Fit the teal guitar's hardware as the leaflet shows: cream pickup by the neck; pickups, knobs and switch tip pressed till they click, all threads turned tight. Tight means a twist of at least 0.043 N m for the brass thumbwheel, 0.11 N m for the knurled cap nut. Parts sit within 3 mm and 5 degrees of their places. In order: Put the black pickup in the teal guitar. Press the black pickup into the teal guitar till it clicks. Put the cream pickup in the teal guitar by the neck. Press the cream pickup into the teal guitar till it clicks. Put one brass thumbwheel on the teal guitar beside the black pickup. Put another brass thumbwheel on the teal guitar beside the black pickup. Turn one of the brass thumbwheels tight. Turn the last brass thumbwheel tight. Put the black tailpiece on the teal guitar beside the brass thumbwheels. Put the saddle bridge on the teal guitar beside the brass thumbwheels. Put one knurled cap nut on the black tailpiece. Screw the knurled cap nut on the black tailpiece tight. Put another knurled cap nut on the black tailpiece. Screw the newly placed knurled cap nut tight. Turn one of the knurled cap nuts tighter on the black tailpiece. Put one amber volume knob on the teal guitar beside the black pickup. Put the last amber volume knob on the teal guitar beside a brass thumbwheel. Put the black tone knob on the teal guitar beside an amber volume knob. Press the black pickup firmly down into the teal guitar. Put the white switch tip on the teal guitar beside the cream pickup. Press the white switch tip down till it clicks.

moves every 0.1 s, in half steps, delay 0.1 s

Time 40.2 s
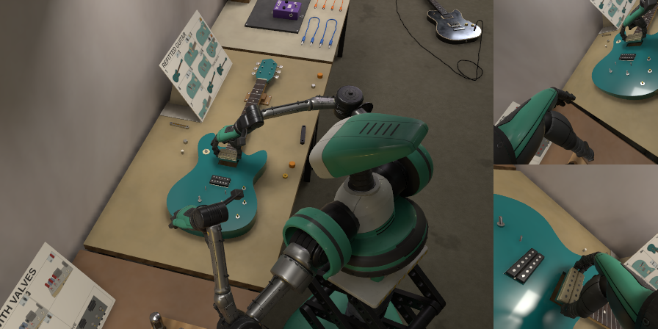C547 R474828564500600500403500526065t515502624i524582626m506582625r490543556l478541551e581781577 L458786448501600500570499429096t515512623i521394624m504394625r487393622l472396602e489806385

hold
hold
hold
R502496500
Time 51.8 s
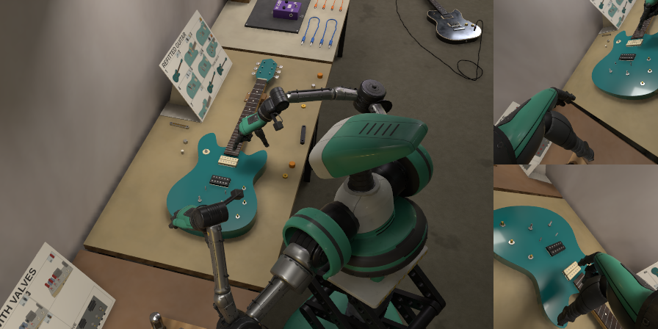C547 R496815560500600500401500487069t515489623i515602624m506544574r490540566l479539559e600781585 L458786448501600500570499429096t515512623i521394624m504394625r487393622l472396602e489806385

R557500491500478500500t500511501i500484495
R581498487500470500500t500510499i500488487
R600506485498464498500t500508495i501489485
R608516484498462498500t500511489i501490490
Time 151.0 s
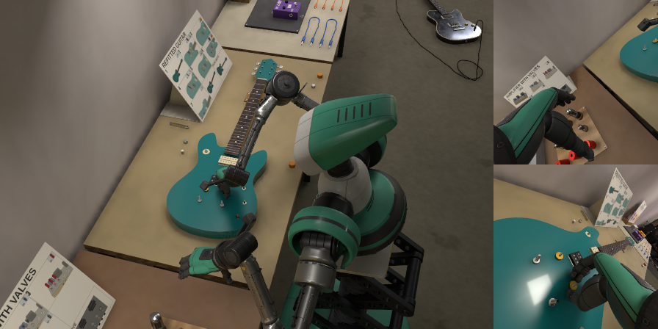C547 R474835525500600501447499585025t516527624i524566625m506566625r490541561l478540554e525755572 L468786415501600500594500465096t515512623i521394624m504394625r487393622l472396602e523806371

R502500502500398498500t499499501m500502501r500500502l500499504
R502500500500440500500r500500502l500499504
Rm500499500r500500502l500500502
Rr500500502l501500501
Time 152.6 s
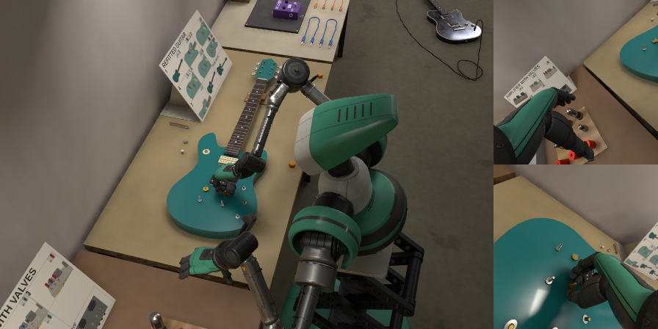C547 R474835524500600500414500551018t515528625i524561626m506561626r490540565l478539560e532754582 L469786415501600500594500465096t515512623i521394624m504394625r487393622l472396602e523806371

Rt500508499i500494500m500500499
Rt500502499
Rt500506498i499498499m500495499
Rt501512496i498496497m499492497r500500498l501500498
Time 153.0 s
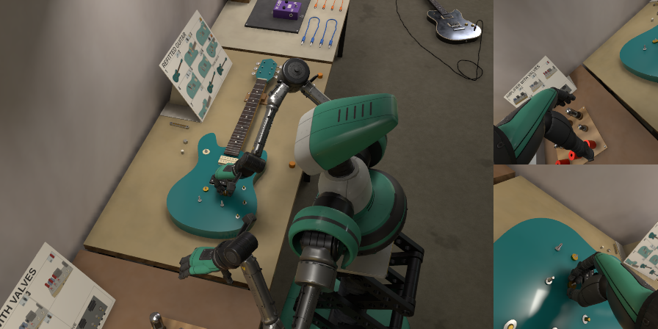C547 R474835525499600500414500552013t515531625i524558626m507560625r490540565l478539560e532754582 L468786415501600500594500465096t515512623i521394624m504394625r487393622l472396602e523806371

Rt502519494i498493497m499491497r500500497
R500502500500504500500t502519494i498492497l501500497
R500500502500524500500m500492497r500500497
R500500502500546500500t501517494l501500497
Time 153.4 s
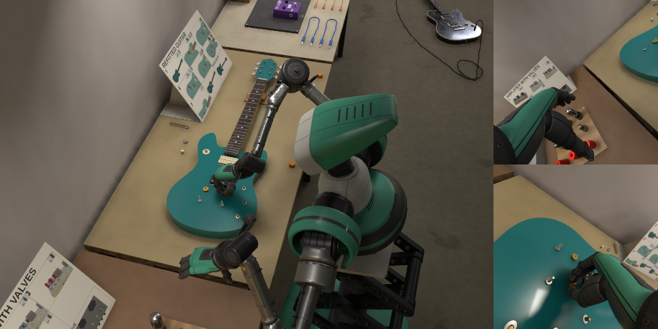C547 R474835525500600500417500556010t515533624i524557625m506558625r491540562l479539557e531754581 L469786415501600500594500465096t515512623i521394624m504394625r487393622l472396602e523806371

R500502500500560500500m500492496r499500497e470500453
R500502500500562500500r499500497l500500498
R500502502500562500500t504517495l500500498
R502500502500562500500t506516495m499491496r500501497l500500498
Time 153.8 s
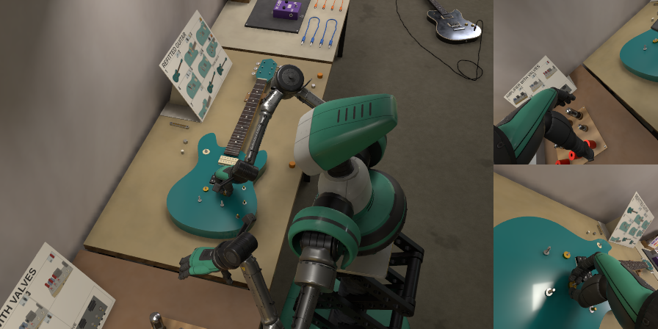C547 R474835524500600500443500582009t511534624i523556625m506559625r490540559l479539554e527754574 L468786415501600500594499465096t515512623i521394624m504394625r487393622l472396602e523806371

R502502502500564500500e477510462
R502502502500564500500t509516495i499495498m499490496l500501499
R502506500500562500500t504506498i500499500m500494498r500502499
R502508500500562500500t504507498i500499500l500501500
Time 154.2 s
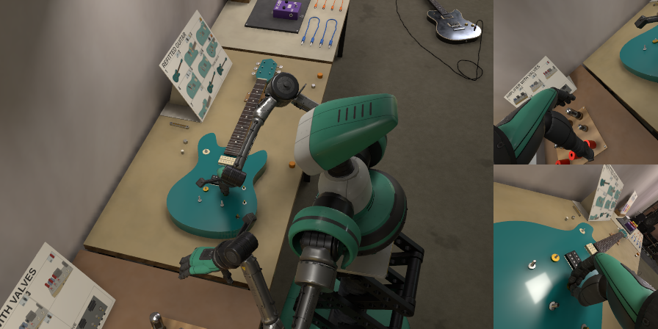C547 R474834525499600500482500598001t512539622i523553624m505557625r490541557l479540552e522756566 L469786415500600500594500465096t515512623i521394624m504394625r487393622l472396602e523806371

R502508500500562500500t504508497i499498499m500493497r500501500l500501500e482520472
R502508500498560500500t504509497e484520476
R502508500498540500500t505510497i499497499
Rt505511497m500492496l500501499
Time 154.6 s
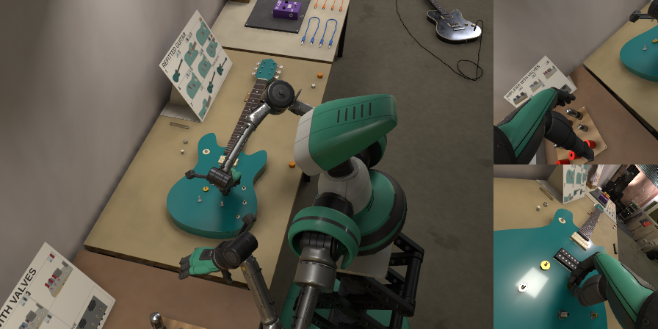C547 R474834525499600500523500597000t511540622i523553624m506558625r490542557l478541552e519760561 L468786415501600500594499465096t515512623i521394624m504394625r487393622l472396602e523806371

hold
hold
Rr499501499
R504506500t503505498i499498499m500495498
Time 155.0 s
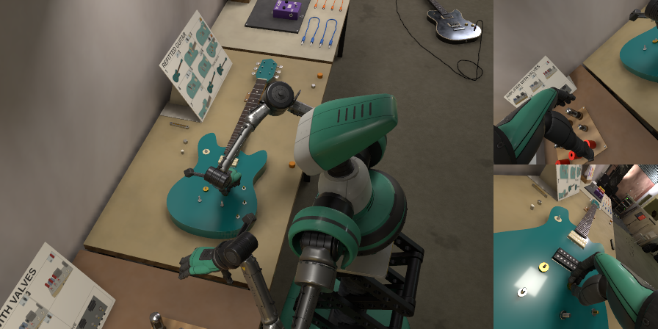C547 R474834525499600500526500597000t511541622i523553624m506558625r490542557l478542551e518761561 L468786415501600500594500465096t515512623i521394624m504394625r487393622l472396602e523806371

R504504500t500499500i500499500m500499500r500499500
R504490500i500501500m500501500r501499501e502490496
R502466500t500498500i500502500m500502500e513468493
R501436506500494500500t500498500i500503500m500503500e524448496
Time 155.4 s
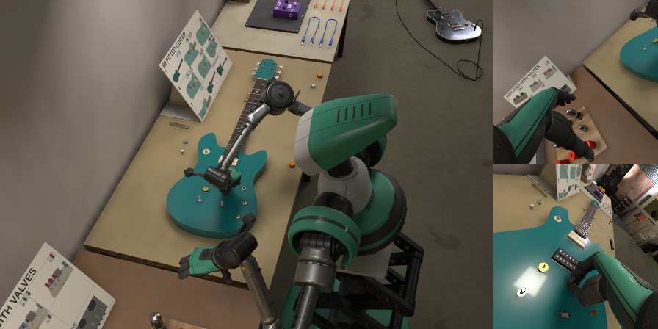C547 R474833525500600500526500597002t511539622i524553624m506559625r490542557l478542551e519760561 L468786415501600500594499465096t515512623i521394624m504394625r487393622l472396602e523806371

R502410518500482498500t500496500i500505500m500504500r500500501l500499501e535444515
R502412542500460498500t502489501i500512501m500508500r500499502l501498503e546448546
R502438572500436498500t503489502i500512501m500508500r500498506l501497504e561458582
R504472589500418498500t503491502m500505500l501499505e571474605
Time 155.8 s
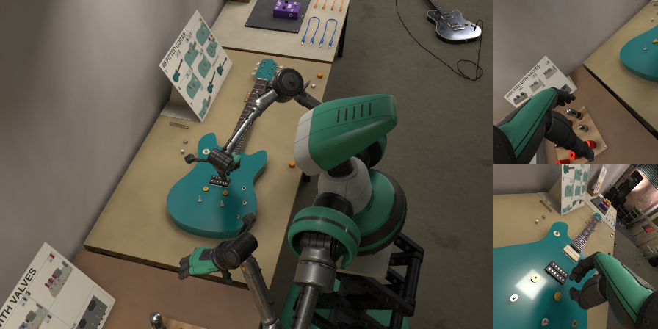C547 R474817530500600500507500600018t512532623i524563624m506566625r491541559l478540553e525750564 L468786415501600500594500465096t515512623i521394624m504394625r487393622l472396602e523806371

R504490595500414498500r499500504e580492616
R503496583502422500500r499500503l500500503e577512607
R504502565502438500500t501499500e564524588
R502500546502456500500r500500502l500500502
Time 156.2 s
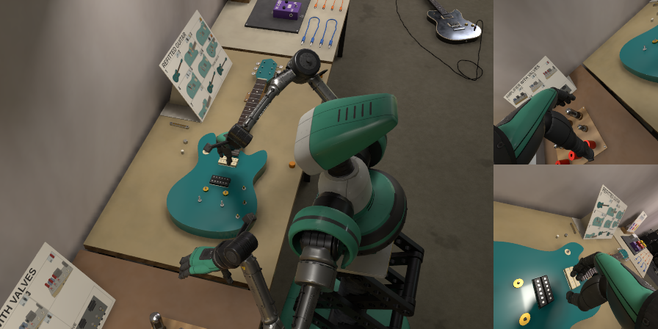C547 R475815548500600500453500588029t514525625i524568625m506569625r490540564l479539558e540748585 L469786415501600500594499465096t515512623i521394624m504394625r487393622l472396602e523806371

R501498534500468500500
R502500522500480500500
R501500510500490500500
hold
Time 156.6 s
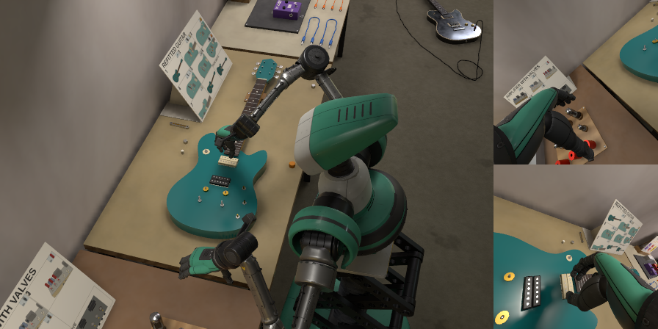C547 R475815554500600500436500577029t515525624i524568625m506569625r490540566l478539560e549751596 L468786415501600500594500465096t515512623i521394624m504394625r487393622l472396602e523806371

hold
hold
hold
B495496496
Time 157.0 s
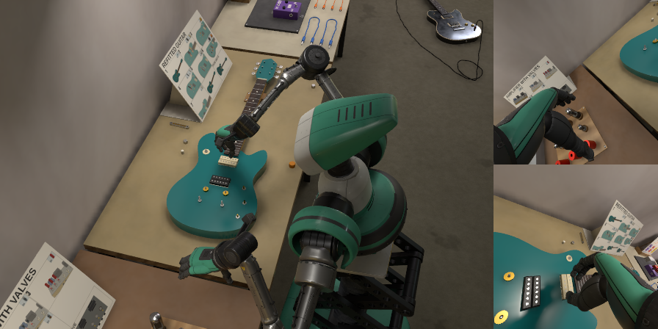C547 R475815554500600500436500576029t515525624i524568625m506569625r490540566l478539560e549751596 L468786415501600500594499465096t515512623i521394624m504394625r487393622l472396602e523806371

B485489489
B473482480
B463476472
B455471466
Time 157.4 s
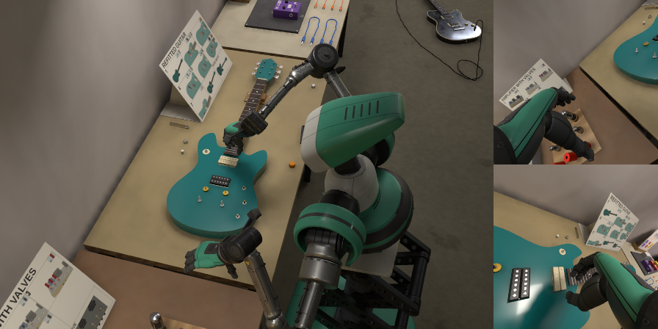C547 R486815560500600500439500579029t515525624i524568625m506569625r490540566l478539560e559751598 L473786422501600500592499462096t515512623i521394624m504394625r487393622l472396602e526806375

B451468463
R502500500 B450468462
B451469462
B455471465
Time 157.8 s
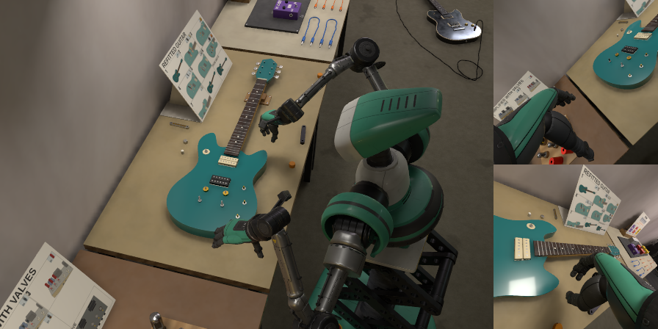C547 R522815576500600500448500586029t515525624i524568625m506569625r490540566l478539560e601751606 L494786440501600500587499451096t515512623i521394624m504394625r487393622l472396602e541806388

B462475471
B472481479
B484489487
hold
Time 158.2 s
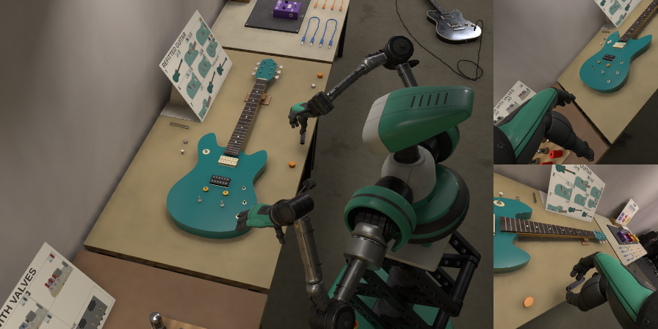C547 R543815583499600500454499589029t515525624i524568625m506569625r490540566l478539560e623751608 L506785449500600500584500446096t515512623i521394624m504394625r487393622l472396602e549806394

hold
hold
hold
hold
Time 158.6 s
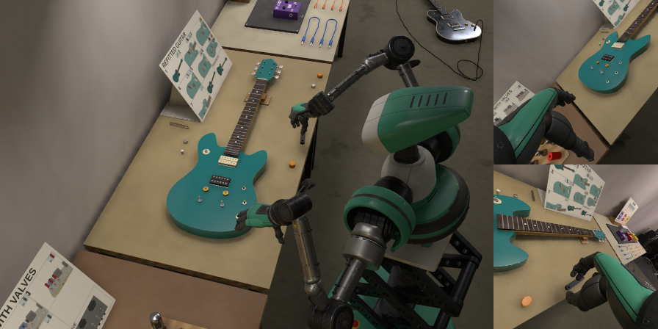C547 R542815583500600500454500589029t515525624i524568625m506569625r490540566l478539560e623751608 L505786449501600500584499446096t515512623i521394624m504394625r487393622l472396602e549806394

R507500515500486500500t500498500i500502501m500502500
R509502533500468500500
R515502558500448498500i500502500
R522500572500432498500
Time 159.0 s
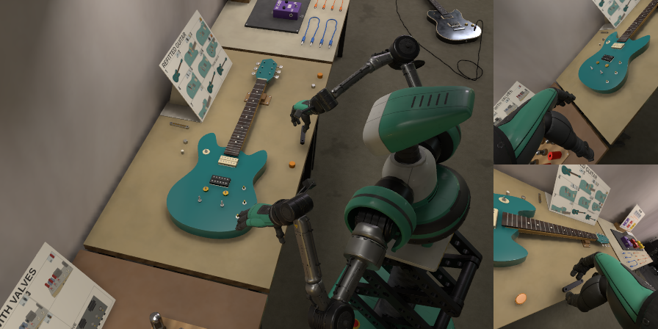C547 R543815588500600500437500578032t515523624i524570626m506571625r490540566l478539560e632755612 L505786449501600500584499446096t515512623i521394624m504394625r487393622l472396602e549806394

R525500583498422498500
R526506587498418500500e612568526
R525530585500420500500e591562514
R521556574500428500500
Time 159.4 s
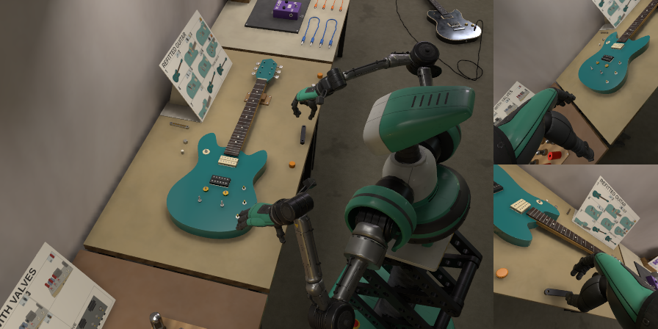C547 R547816603500600500408500540033t515523624i524571625m506571625r490540566l478539560e649765618 L505786449501600500584500446096t515512623i521394624m504394625r487393622l472396602e549806394

R514578547500452500500
R506582523500478500500
R504568504
R502544500
